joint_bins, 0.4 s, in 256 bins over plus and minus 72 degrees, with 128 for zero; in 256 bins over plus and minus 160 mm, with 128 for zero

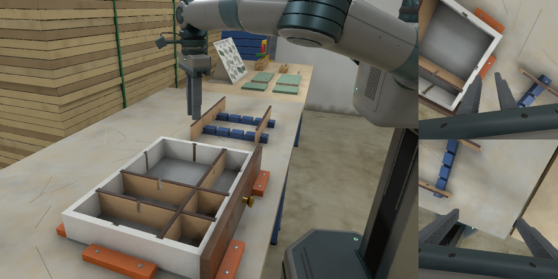R joints 132 63 -103 128 -60 98 -115, 411 -322 243, 0 0 -100, 0 -100 0, 128. L joints 111 31 -106 86 -72 86 78, 669 189 147, 0 0 -100, 45 -89 0, 30. Torso joints 660. Base. Camera 562 974 426, 7 -91 -42, -100 -9 1

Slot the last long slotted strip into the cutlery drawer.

128 128 128 128 128 128 128 255 128 109 128 122 133 125 174 59 128 128 128 128
